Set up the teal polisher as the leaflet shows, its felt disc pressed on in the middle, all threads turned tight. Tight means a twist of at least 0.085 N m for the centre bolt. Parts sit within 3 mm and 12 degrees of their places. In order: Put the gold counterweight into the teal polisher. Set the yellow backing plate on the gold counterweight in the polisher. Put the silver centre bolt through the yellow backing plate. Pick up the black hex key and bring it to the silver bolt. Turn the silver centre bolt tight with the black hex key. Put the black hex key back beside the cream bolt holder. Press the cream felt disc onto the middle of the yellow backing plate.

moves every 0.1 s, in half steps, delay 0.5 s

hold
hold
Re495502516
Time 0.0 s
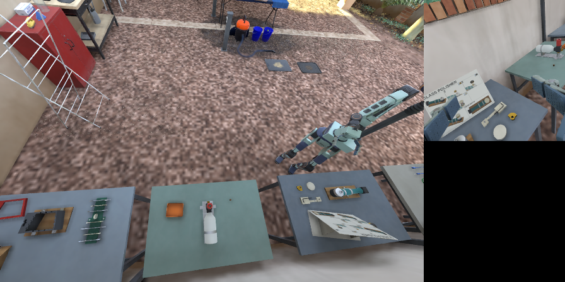C562 R768711357455529415412505548138e870650448

Re490506529
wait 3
B500500502
B502501508
B505503518
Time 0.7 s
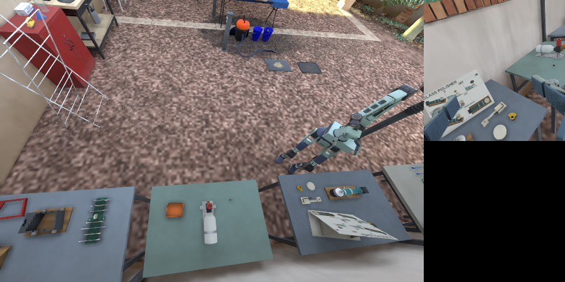C562 R768711357455528415412505548138e869651451

B507504529
B509505540
B512507551
B514508558
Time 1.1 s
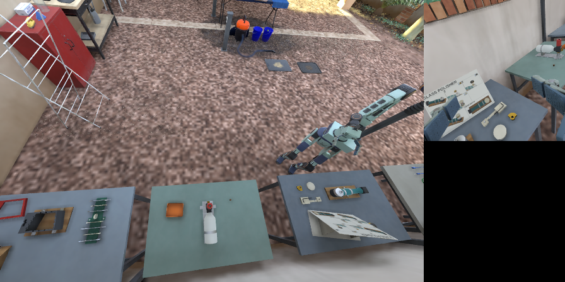C562 R768711357455529415412505548138e869651452

B516509565
B516510569
B517511575
B518511577
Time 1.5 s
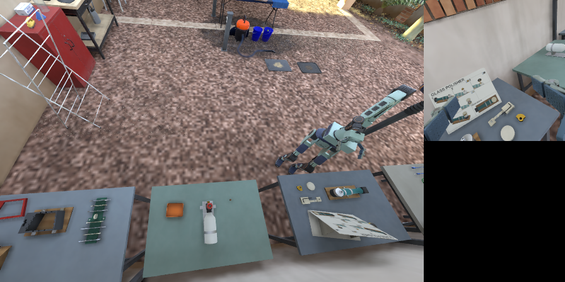C562 R775711346462528412409505541138e867651450

B519512579
B518512578
B518511576
B517510574
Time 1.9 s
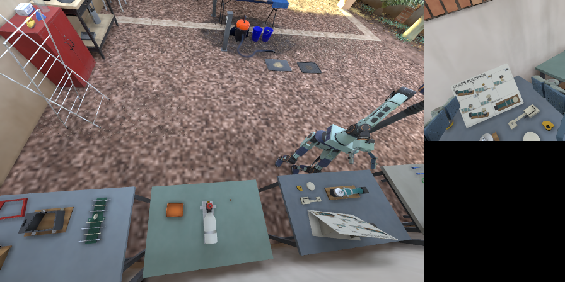C562 R792711324480529406403505522138e862651443

B516509567
B514509561
B513508555
B510506545
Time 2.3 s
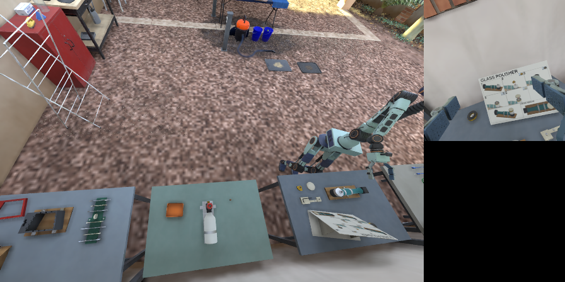C562 R818711302502529404400505499138e859651435

B508505534
B506503525
B504502514
hold
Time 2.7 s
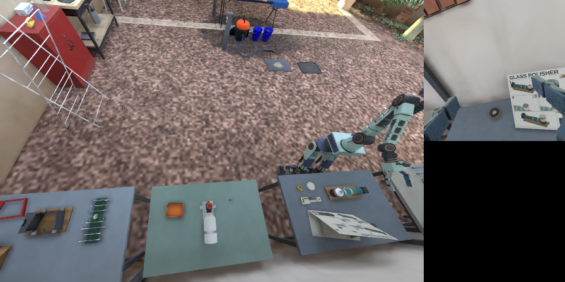C562 R845711289522529407403505478138e858651427

hold
hold
hold
hold
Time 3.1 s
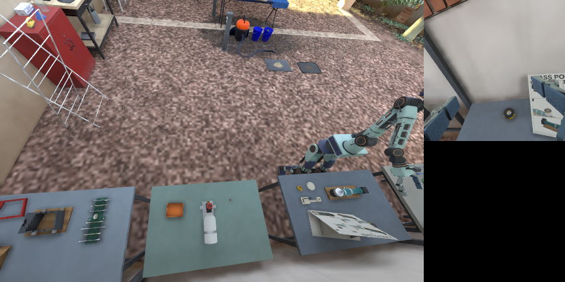C562 R861711284533529410406505467138e858651422

R479490503503498501500
R455486509508496503460
R427514514514494506460
R410552517520490508460
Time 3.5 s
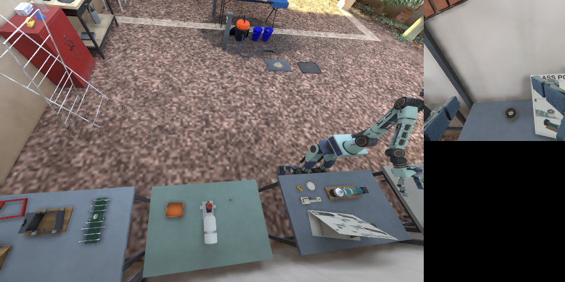C562 R862711283533529410406505467138e858651422

R400572518522488509460
R399576521525488510460
R401576520527488514460
R401576520528488515472
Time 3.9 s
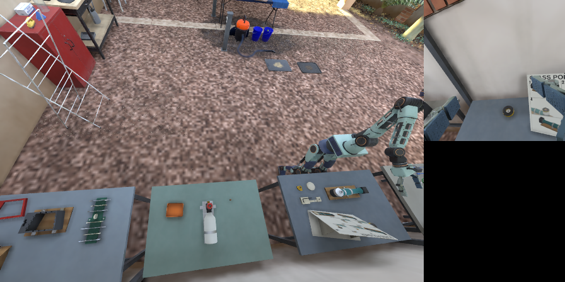C562 R855710285535532412406505465136e858651422

R400576518528486515500
R401574520528486517500
R402574519528486520500
R401576520528486520500
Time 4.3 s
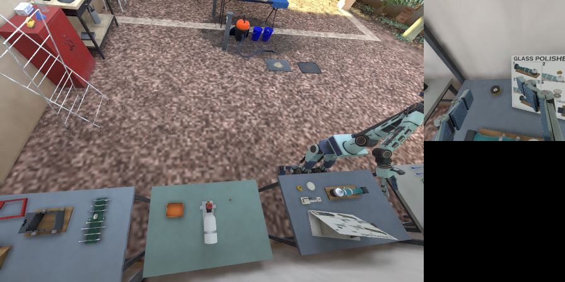C562 R834725289539549422410505458085e859647403

R402574519528486520500
R401574520528486520500
R401574520527486523500
R401576520525486523500
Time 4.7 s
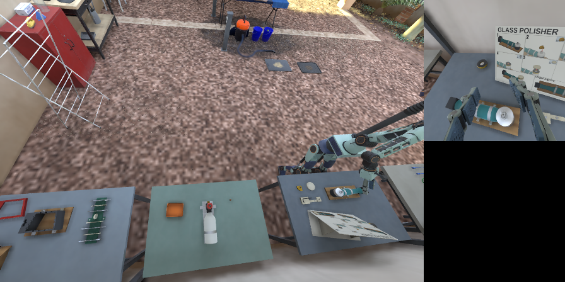C562 R812741293539569439414503449064e856650373

R401574522523488524500
R401574520523488524500e459564444
R402572519522488523500e459568449
R401574520520488523500e456570457
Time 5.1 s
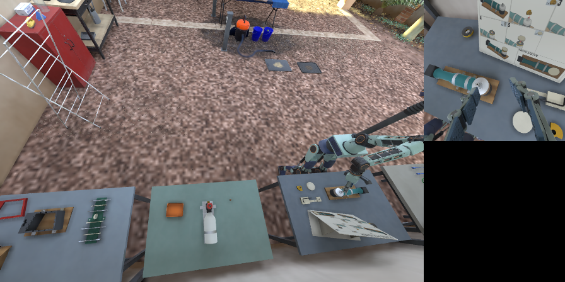C562 R790757298534585460420503440064e846661350

R398576519519490524500
R402574519518490522500
R414576515514490520500
R427576514511492517500
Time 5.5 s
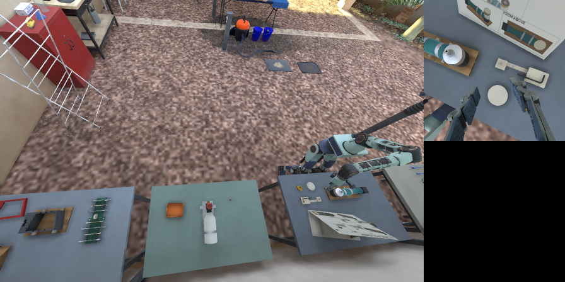C562 R769774302522595479426502432064e835675337

R453568508506496513500
R479554502504498509500
R496530500
hold
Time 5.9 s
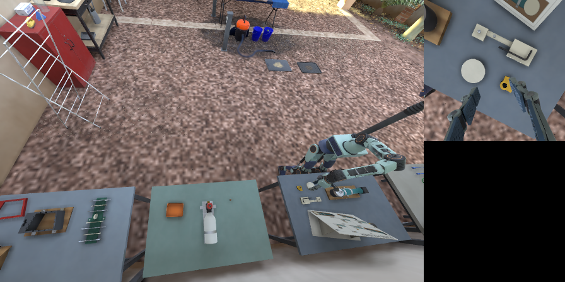C562 R748790306508600495432502426064e825691329

hold
hold
R503514492498498501500
R505530487
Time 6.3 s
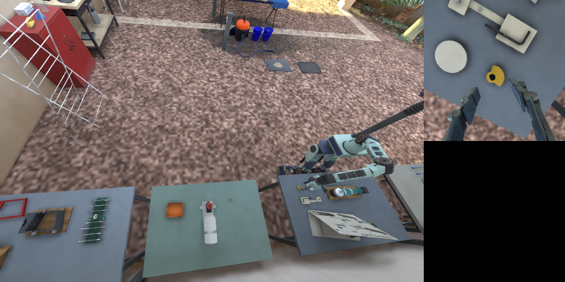C562 R739804308501600501435501424064e818702326

R505540488
R505542491
R503536496
R500528500
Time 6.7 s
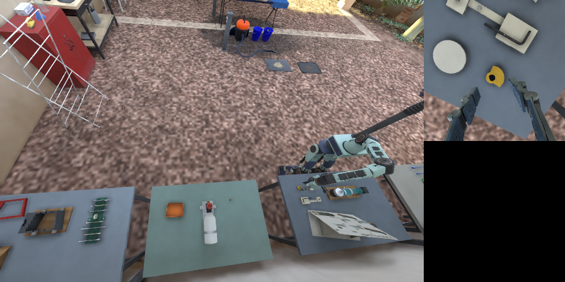C562 R739804307500600500435500424064e819702325

R498514501
R500504500
Re505506493
hold
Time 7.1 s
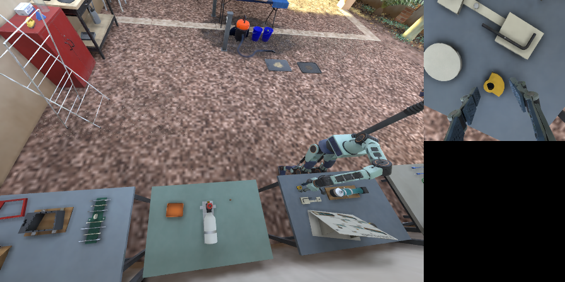C562 R740813305500600500435500424064e818706324

hold
R500500500500500500473
hold
hold
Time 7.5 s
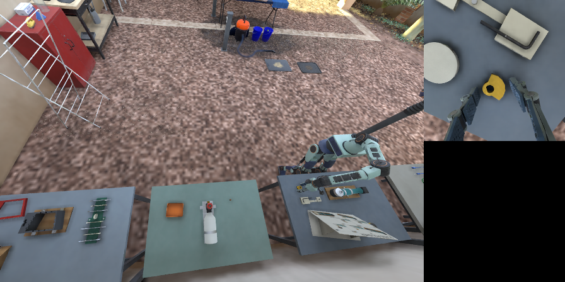C562 R740815305500600499435500424064e817708324

hold
hold
hold
hold
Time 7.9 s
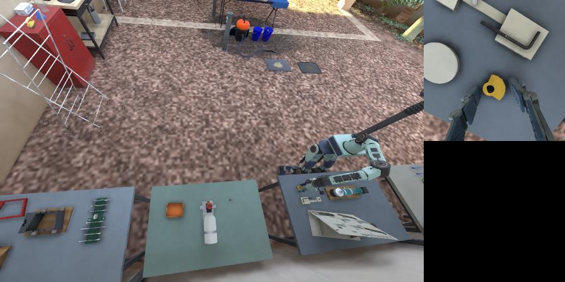C562 R740815305500600500435500424057e818709323

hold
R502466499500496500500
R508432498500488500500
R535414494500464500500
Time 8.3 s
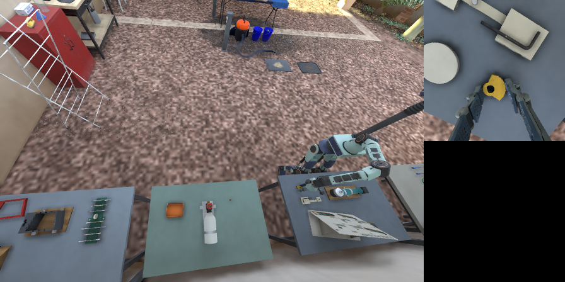C562 R740815305500600500435500424045e818709323

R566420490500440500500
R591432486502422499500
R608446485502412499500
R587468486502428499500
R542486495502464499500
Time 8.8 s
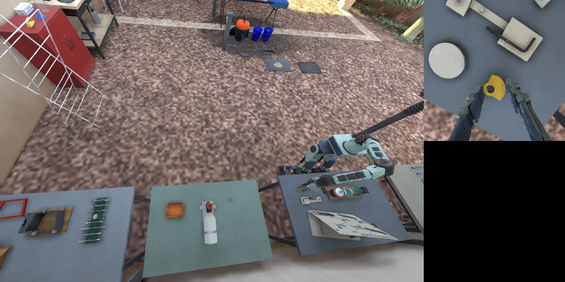C562 R742806305500600499441499419045e820704324

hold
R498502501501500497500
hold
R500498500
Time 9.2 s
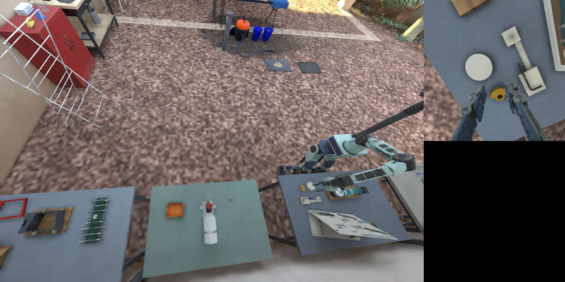C562 R761792302499600499495499400037e835685327

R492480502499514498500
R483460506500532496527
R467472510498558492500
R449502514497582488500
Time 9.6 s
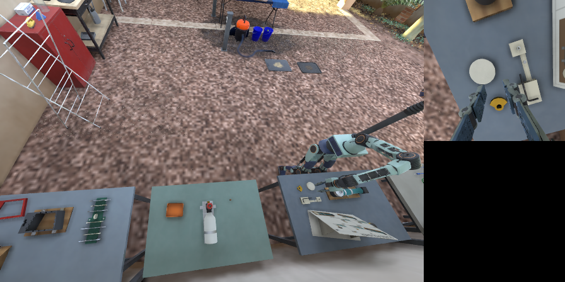C562 R764792302500600500503500400037e838682328

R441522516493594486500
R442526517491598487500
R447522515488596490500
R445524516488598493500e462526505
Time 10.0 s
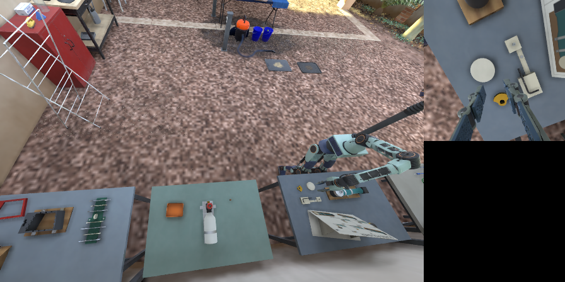C562 R762786303502600499487500401045e837681329

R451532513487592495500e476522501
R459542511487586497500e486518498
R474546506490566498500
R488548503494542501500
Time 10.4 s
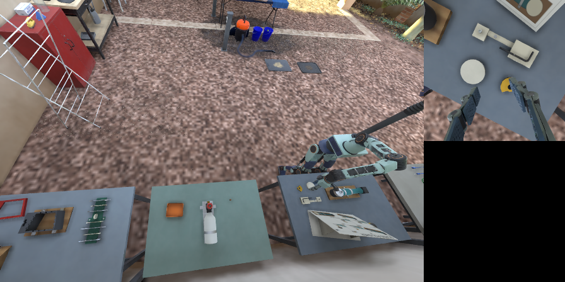C562 R749790306509599490426500433064e825689329

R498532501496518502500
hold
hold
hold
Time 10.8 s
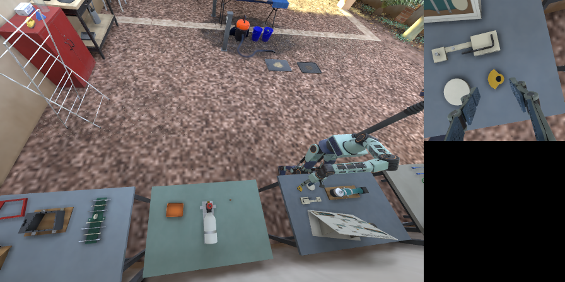C562 R739798309502597477400500493064e819695329

R505514491
R507528483
R509540482
R505542487
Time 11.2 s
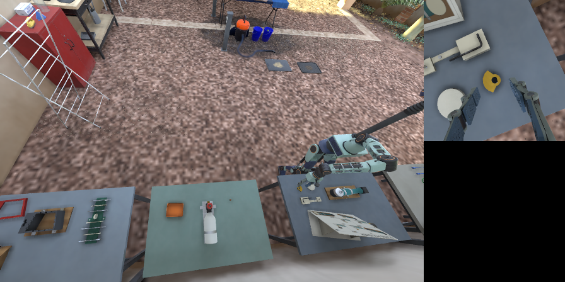C562 R739803309499597474400500506064e818697329

R501536493
R500528496
R501516497
hold
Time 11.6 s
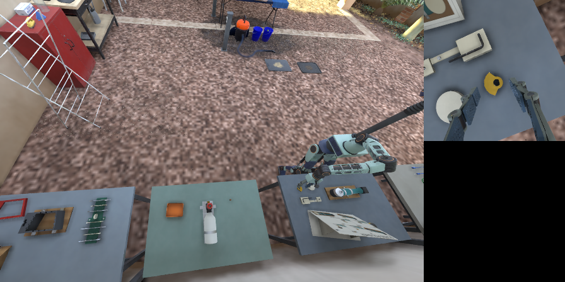C562 R740807307499597474400500506064e818698328

hold
hold
R500500500500500500473
hold
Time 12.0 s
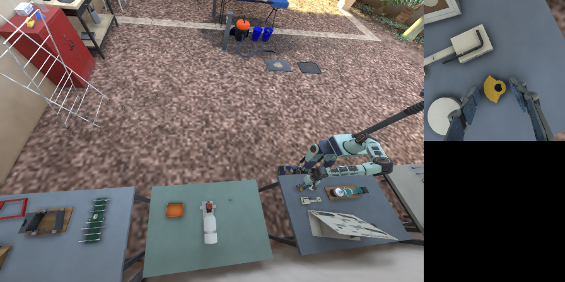C562 R740815305499597474400500505064e817702326

hold
hold
hold
hold
hold
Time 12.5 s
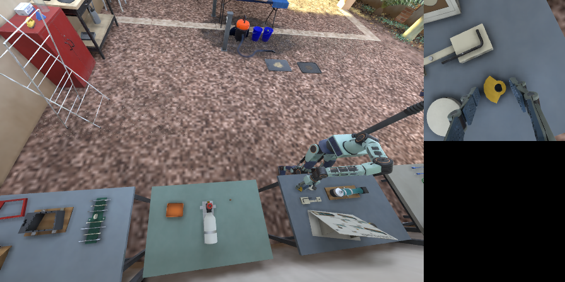C562 R740815305499597474400500505062e817703326

hold
R500468500500500500490
R506434499e525466501
R535416498500498500500
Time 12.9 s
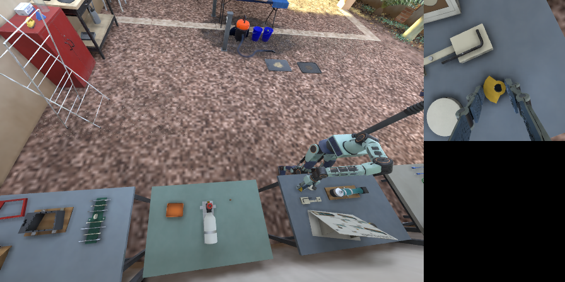C562 R740815305499597474400500505045e817703326

R565420497500496500500
R589430494500496500500
R604446494502494499500
R612458492502492499500
R611460495501492497500e589442519
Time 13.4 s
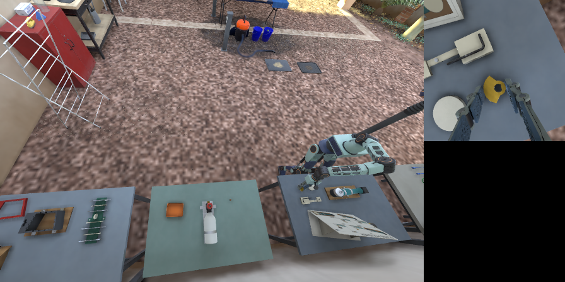C562 R741808305498597474400500506045e819699327

R611460495501494497500
R613460494502494499500
R612462492502494499500
R610462493501492497500
